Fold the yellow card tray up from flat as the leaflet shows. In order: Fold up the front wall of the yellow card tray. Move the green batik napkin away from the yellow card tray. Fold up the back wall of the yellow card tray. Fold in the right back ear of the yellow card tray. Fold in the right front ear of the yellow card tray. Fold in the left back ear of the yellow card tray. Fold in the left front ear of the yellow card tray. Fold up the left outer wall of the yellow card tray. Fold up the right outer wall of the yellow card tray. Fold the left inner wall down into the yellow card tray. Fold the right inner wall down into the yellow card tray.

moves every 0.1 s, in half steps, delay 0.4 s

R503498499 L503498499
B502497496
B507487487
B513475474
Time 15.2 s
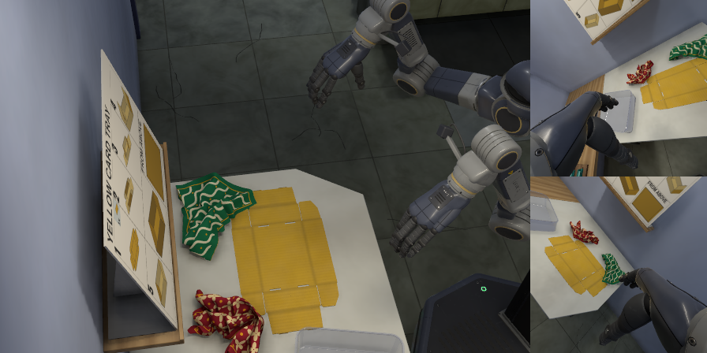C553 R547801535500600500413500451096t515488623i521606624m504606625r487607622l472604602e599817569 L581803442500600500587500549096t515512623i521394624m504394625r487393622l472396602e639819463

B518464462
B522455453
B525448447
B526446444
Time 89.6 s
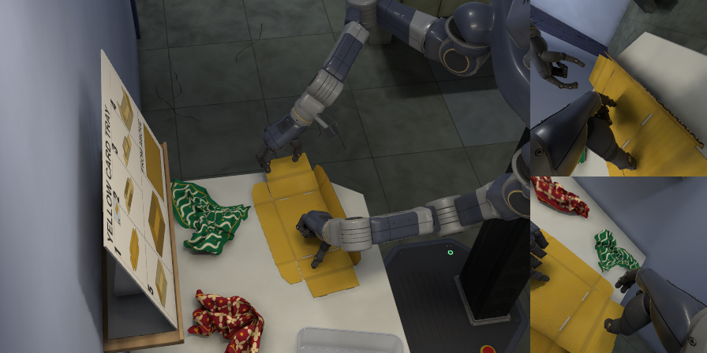C553 R515857529501600500408501462061t515507625i523588626m506579623r490540566l479539559e566800613 L533877481463593495517501402072t512513622i515395624m506456575r490460567l478461560e614857488

Rm501499495
Li509514504
hold
Rm500500499
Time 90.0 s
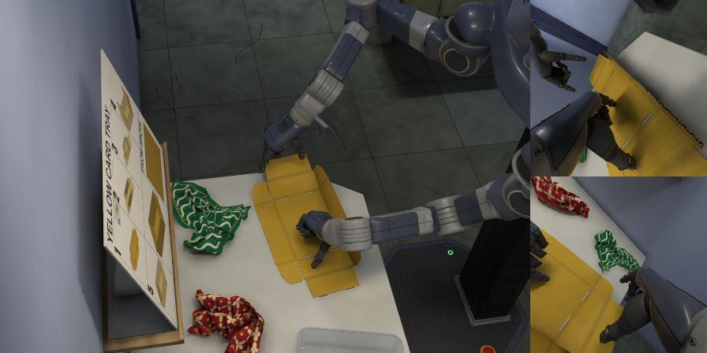C553 R515857529501600500408501462070t515489623i517605624m505544579r490540566l479539559e566800613 L533877481463593494518501402072t512513622i515395624m506456575r490460567l478461560e614857488

hold
R497502498
hold
hold
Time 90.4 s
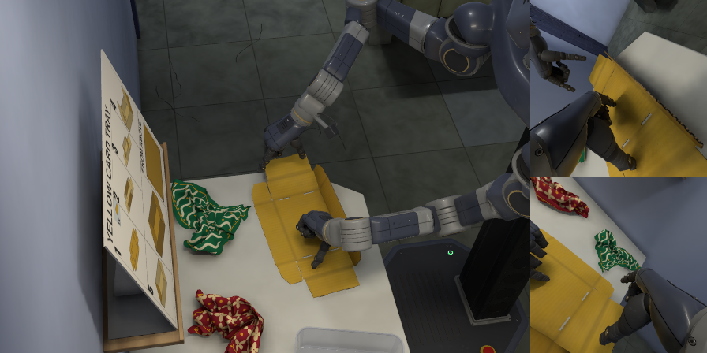C553 R515857529501600500408501462072t515488623i516606624m506543574r490540566l479539559e566800613 L533877481463593494518501402072t512513622i515395624m506456575r490460567l478461560e614857488

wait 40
R506524502502502501500t500506502i499498501
R517544504502506501500t500515502i499490502
R518552502499506502500t500515500i499489502 Li509514504
R513552502499506502500i500487498
R508552503500506500500t500506494i500489494e507532497
R502550501500508500500t500506491i500489487e503526495
R497544501t500504494i500495493e503524495
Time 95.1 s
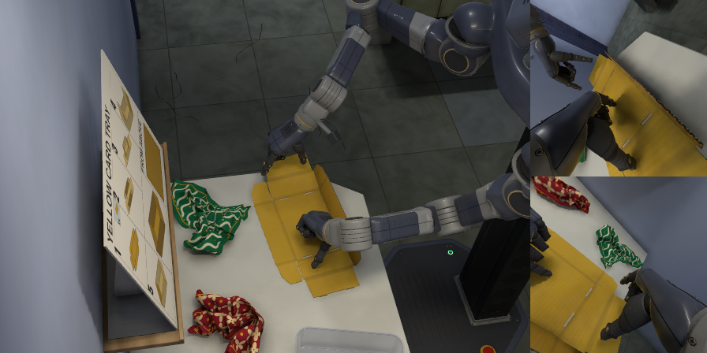C553 R518864530500600500406500465054t515501625i515597626m506543574r490540566l479539559e568805613 L533877481463593494518501402072t512513622i515395624m506456575r490460567l478461560e614857488

R498534499500504500500t500503494i500497492e503520495
R497518501t500504495i501500500
Rt500508498i501494499m500500499r500500499
R497502498t501514497i502487497m500500497r500500497l501500497
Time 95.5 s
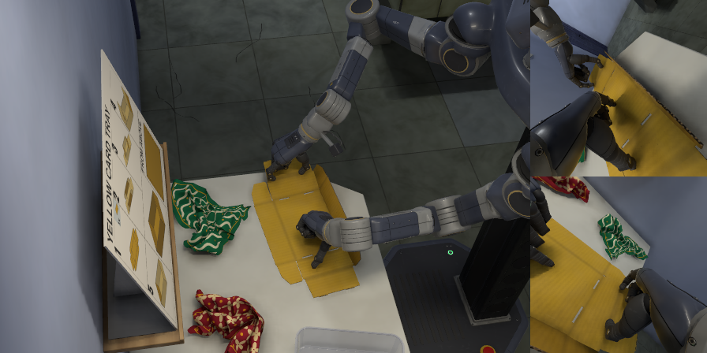C553 R519874530499600500405499469039t515509617i515582615m506543574r490540566l479539559e569811613 L533877481463593494518501402072t512513622i515395624m506456575r490460567l478461560e614857488

R494498494t501517497i502482494
R484478477i501488496m500500497r500500497
R472460458501500498500t500493496i499508497m500500502r500500502l500500502
R467468440503500492500r500500502
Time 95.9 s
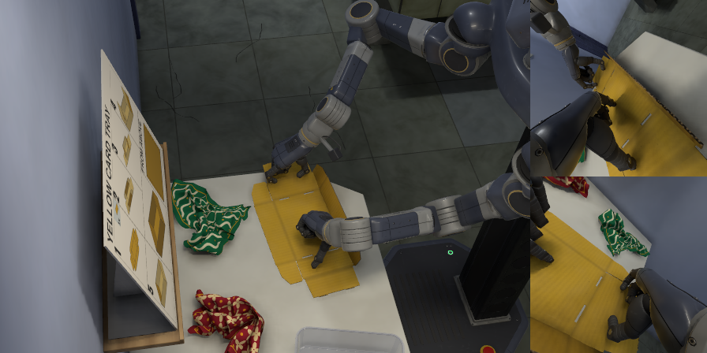C553 R519876531499600500405499470028t515517613i516576613m506543573r490540565l479539559e569812613 L533877481463593494518501402072t512513622i515395624m506456575r490460567l478461560e614857488

R463484428504500486500t500489497r500501503l500500502e444480425
R463492421504500486500t500496498r500500502l500500501e446480415
R463494421504500486500r500500501l500500501e454484413
R465496422503500488500e462490411
